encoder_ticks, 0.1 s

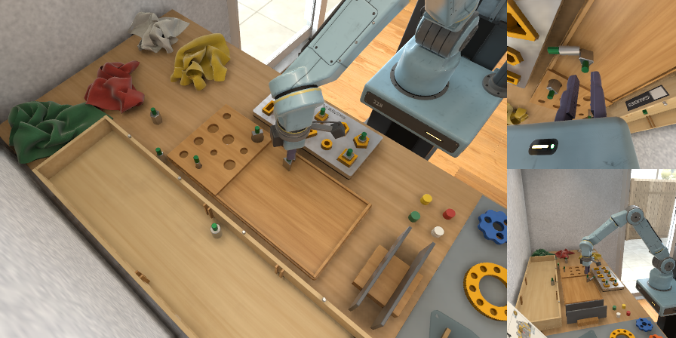R joints 0 33 -12 99 -6 57 4, 573 -77 86, 0 1 -100, 58 81 0, 19. Torso joints 456. Base. Camera 918 157 737, -35 -36 -87, -68 73 -3
2053,2428,1916,3175,1977,2693,2097,19,456,0,0,2048

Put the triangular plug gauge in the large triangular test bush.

2052,2431,1915,3182,1980,2681,2102,19,456,0,0,2048
